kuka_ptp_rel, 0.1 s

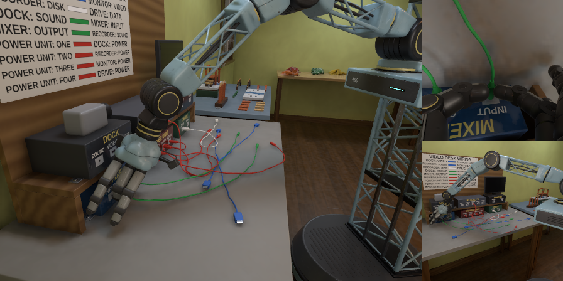R joints -14 72 7 59 -18 27 -45, 995 269 36, 39 7 -92, 24 95 18, 5, tips 0 -17 158, 30 94 177, 0 11 162, -30 94 177. Torso joints 582. Camera 847 885 421, -12 -93 -35, -99 12 2

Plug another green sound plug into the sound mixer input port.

PTP_REL {A1 0.02, A2 0.06, A3 0.02, A4 -0.09, A5 0.01, A6 0.05, A7 -0.04}
GRIP(8.0)
SET_thumb({thumb_x 0.0, thumb_y -1.8, thumb_z 0.0})
SET_middle({middle_x 0.0, middle_y 1.6, middle_z 0.0})
